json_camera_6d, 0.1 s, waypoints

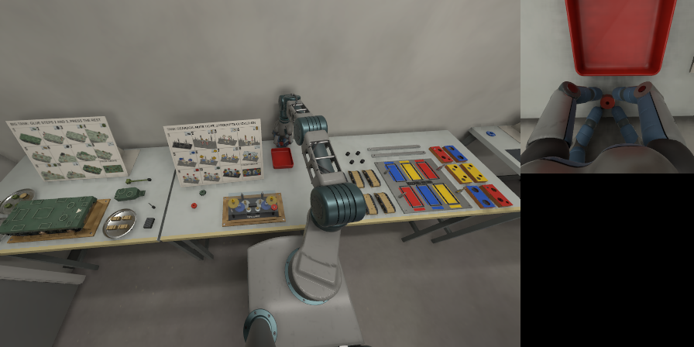R 126 -185 1032, 0 58 81, -75 -54 38, 31, tips 0 -25 157, 25 0 157, 0 25 157, -26 0 157. Base. Camera 755, 0 -58 -82
{"arm": {"position": [0.126, -0.185, 1.032], "rotation": [-0.659, 0.612, -0.437, -0.752, -0.538, 0.381], "gripper": 0.031, "thumb": [0.000, -0.025, 0.157], "index": [0.025, 0.000, 0.157], "middle": [0.000, 0.025, 0.157], "ring": [-0.026, 0.000, 0.157]}, "base": [0.000, 0.000, 0.000]}

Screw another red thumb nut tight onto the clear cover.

{"arm": {"position": [0.126, -0.182, 1.035], "rotation": [-0.666, 0.608, -0.432, -0.746, -0.543, 0.386], "gripper": 0.020, "thumb": [0.000, -0.020, 0.157], "index": [0.019, 0.000, 0.157], "middle": [0.000, 0.018, 0.157], "ring": [-0.020, 0.000, 0.157]}, "base": [0.000, 0.000, 0.000]}
